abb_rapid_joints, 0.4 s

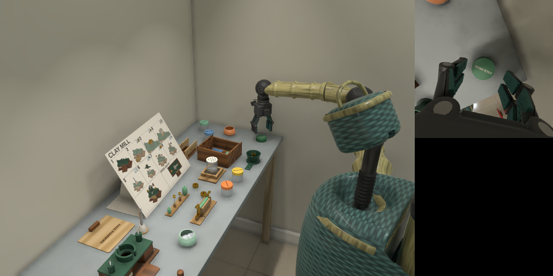R joints 133 60 38 75 113 82 -145, 778 -659 70, 0 -1 -100, -51 -86 0, 74. Torso joints 394. Camera -163 896 956, 58 -67 -46, -77 -64 -2
MoveAbsJ [132.6,59.7,37.6,75.1,112.6,82.2,-144.8], vmax, fine, tool0;
g_MoveTo 74.3;
Set_torso [394.1];

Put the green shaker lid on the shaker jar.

MoveAbsJ [132.1,59.8,37.6,75.2,112.5,81.6,-144.7], vmax, fine, tool0;
